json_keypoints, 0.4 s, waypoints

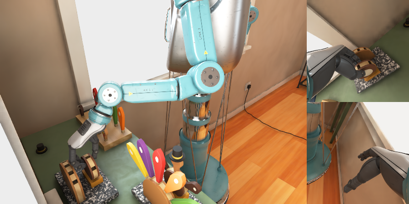R 21 -310 692, 0 0 -100, 96 29 0, 96, tips 15 -12 123, 21 106 124, 4 106 125. L 242 580 858, 0 -3 -100, -50 -87 3, 24, tips 14 -25 124, 21 -64 126, 4 -65 125. Base. Camera -123 963 1336, 30 -81 -50, -94 -34 -2
{"right": {"points": [20.7, -310.2, 811.8, -34.6, -327.1, 691.7, 76.4, -293.3, 691.9], "thumb": [15.0, -12.0, 123.1], "index": [21.2, 105.6, 124.3], "middle": [4.0, 106.3, 125.3]}, "left": {"points": [242.4, 583.2, 978.3, 231.1, 560.7, 859.0, 252.8, 598.8, 857.8], "thumb": [14.4, -25.4, 124.5], "index": [21.2, -63.7, 125.8], "middle": [3.9, -64.7, 125.2]}, "base": [0.0, 0.0, 0.000]}

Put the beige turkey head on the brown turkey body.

{"right": {"points": [21.0, -310.3, 811.8, -34.7, -326.8, 691.9, 76.5, -293.5, 691.8]}, "left": {"points": [244.0, 581.5, 996.4, 228.2, 555.7, 877.2, 258.2, 600.4, 875.7], "thumb": [14.3, -21.2, 124.5], "index": [21.3, -70.4, 125.8], "middle": [3.9, -70.0, 125.3]}, "base": [-0.1, 0.0, 0.001]}
